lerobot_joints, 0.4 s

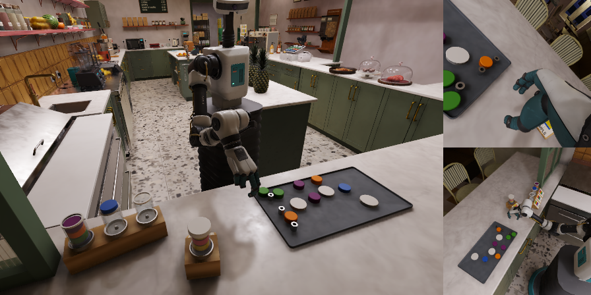R joints 28 20 101 17 -91 7, 548 -343 113, 0 0 -100, 100 -8 0, 54, tips 15 12 124, 24 82 125, 6 82 125, -10 40 66, -21 39 60. Torso joints 429. Base. Camera 984 -727 580, -73 49 -48, 57 82 -2
{"j1.pos": 28.2, "j2.pos": 19.9, "j3.pos": 100.6, "j4.pos": 16.8, "j5.pos": -91.1, "j6.pos": 6.9, "grip.pos": 57, "thumb_x.pos": 15.4, "thumb_y.pos": 12.3, "thumb_z.pos": 124.3, "index_x.pos": 23.9, "index_y.pos": 81.5, "index_z.pos": 125.4, "middle_x.pos": 6.4, "middle_y.pos": 81.6, "middle_z.pos": 125.3, "ring_x.pos": -9.7, "ring_y.pos": 40.3, "ring_z.pos": 66.0, "little_x.pos": -21.0, "little_y.pos": 39.0, "little_z.pos": 59.9, "t1.pos": 428.9, "forward.pos": 0.0, "left.pos": 0.0, "turn_left.pos": 0.0}

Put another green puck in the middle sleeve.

{"j1.pos": 27.2, "j2.pos": 4.4, "j3.pos": 99.8, "j4.pos": 6.9, "j5.pos": -89.7, "j6.pos": -2.8, "grip.pos": 56, "thumb_x.pos": 15.4, "thumb_y.pos": 12.1, "thumb_z.pos": 124.4, "index_x.pos": 23.7, "index_y.pos": 81.7, "index_z.pos": 125.4, "middle_x.pos": 6.5, "middle_y.pos": 82.2, "middle_z.pos": 125.2, "ring_x.pos": -9.8, "ring_y.pos": 40.3, "ring_z.pos": 65.8, "little_x.pos": -20.7, "little_y.pos": 39.1, "little_z.pos": 59.9, "t1.pos": 428.9, "forward.pos": 0.1, "left.pos": -0.1, "turn_left.pos": 0.0}
